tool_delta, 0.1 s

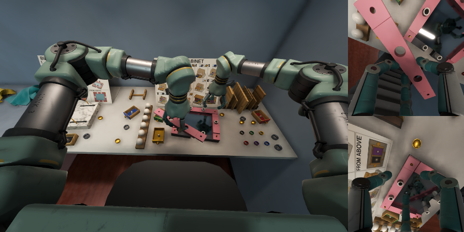R 223 475 490, -1 100 1, -18 1 -98, 70, tips 0 -43 147, 37 22 146, -37 21 147. L 13 410 295, 0 100 0, 59 0 80, 36, tips 0 33 147, 17 -14 145, -18 -14 145. Base. Head 2 50. Camera 1379, 0 77 64, 100 0 0

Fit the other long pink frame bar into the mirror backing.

R500500500500500500501t500500500i500500500m500500499 L453518516500500475485t500489497i496506498m504505498 B500500500
